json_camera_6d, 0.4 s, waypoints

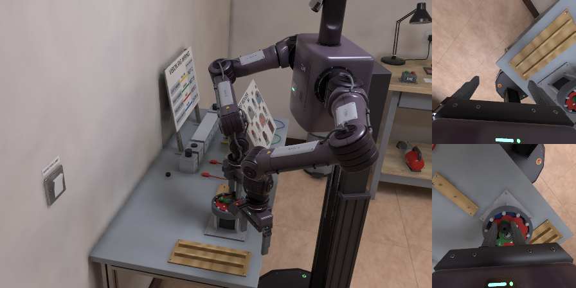R 70 180 1650, -4 88 47, 59 40 -70, 29. L 116 291 1374, -3 88 48, -47 -43 77, 109. Base. Camera 1069, 3 -88 -47
{"right": {"position": [0.070, 0.180, 1.650], "rotation": [0.807, -0.248, 0.535, 0.589, 0.397, -0.704], "gripper": 0.029}, "left": {"position": [0.116, 0.291, 1.374], "rotation": [-0.881, 0.206, -0.426, -0.473, -0.430, 0.769], "gripper": 0.109}, "base": [0.000, 0.000, 0.000]}

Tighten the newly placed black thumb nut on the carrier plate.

{"right": {"position": [0.071, 0.180, 1.649], "rotation": [0.070, -0.460, 0.885, 0.997, 0.067, -0.044], "gripper": 0.029}, "left": {"position": [0.116, 0.291, 1.374], "rotation": [-0.881, 0.205, -0.426, -0.473, -0.430, 0.769], "gripper": 0.109}, "base": [0.000, 0.000, 0.000]}
